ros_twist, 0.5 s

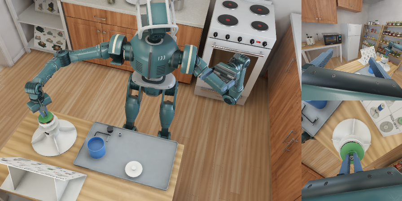R 477 -524 239, 0 0 -100, 84 -54 0, 11. L 375 329 578, 78 -62 -7, -62 -76 -17, 110. Base. Camera 1240 172 1394, -65 -9 -76, -18 98 4

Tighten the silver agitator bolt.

right_twist: {linear: {x: 0.000, y: 0.000, z: 0.000}, angular: {x: -0.01, y: 0.00, z: -1.42}}
right_gripper: {position: 0.000}
left_twist: {linear: {x: 0.000, y: 0.000, z: 0.000}, angular: {x: 0.00, y: 0.00, z: 0.00}}
left_gripper: {position: 0.110}
cmd_vel: {linear: {x: 0.000, y: 0.000}, angular: {z: 0.000}}
